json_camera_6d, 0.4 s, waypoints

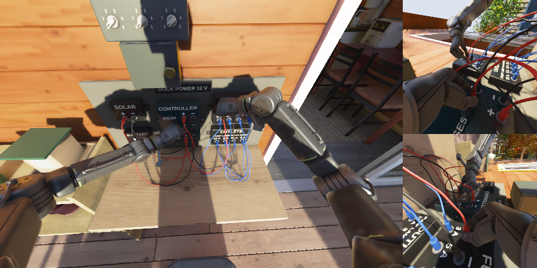R 84 -82 598, -4 -2 100, -100 4 -4, 2, tips 11 29 104, 13 48 105, 6 38 53, -8 36 47, -18 35 43. L -77 -6 660, 46 -18 87, -71 52 48, 0, tips 13 -31 105, 13 -50 106, 6 -38 53, -8 -36 47, -18 -35 43. Base. Camera 654, 0 -70 -71
{"right": {"position": [0.084, -0.082, 0.598], "rotation": [0.037, 0.999, 0.024, -0.998, 0.038, -0.040], "gripper": 0.002, "thumb": [0.011, 0.029, 0.104], "index": [0.013, 0.048, 0.105], "middle": [0.006, 0.038, 0.053], "ring": [-0.008, 0.036, 0.047], "little": [-0.018, 0.035, 0.043]}, "left": {"position": [-0.077, -0.006, 0.660], "rotation": [0.539, 0.835, -0.113, -0.706, 0.521, 0.480], "gripper": 0.000, "thumb": [0.013, -0.031, 0.105], "index": [0.013, -0.050, 0.106], "middle": [0.006, -0.038, 0.053], "ring": [-0.008, -0.036, 0.047], "little": [-0.018, -0.035, 0.043]}, "base": [0.000, 0.000, 0.000]}

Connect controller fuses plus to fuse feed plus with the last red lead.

{"right": {"position": [0.085, -0.083, 0.601], "rotation": [0.034, 0.976, 0.216, -0.998, 0.043, -0.038], "gripper": 0.000, "thumb": [0.013, 0.050, 0.096], "index": [0.018, 0.027, 0.096], "middle": [0.006, 0.038, 0.053], "ring": [-0.009, 0.035, 0.047], "little": [-0.018, 0.035, 0.043]}, "left": {"position": [-0.077, -0.007, 0.663], "rotation": [0.615, 0.787, 0.050, -0.708, 0.523, 0.474], "gripper": 0.000, "thumb": [0.015, -0.053, 0.095], "index": [0.017, -0.029, 0.096], "middle": [0.006, -0.038, 0.053], "ring": [-0.008, -0.037, 0.046], "little": [-0.018, -0.035, 0.043]}, "base": [0.000, 0.000, 0.000]}
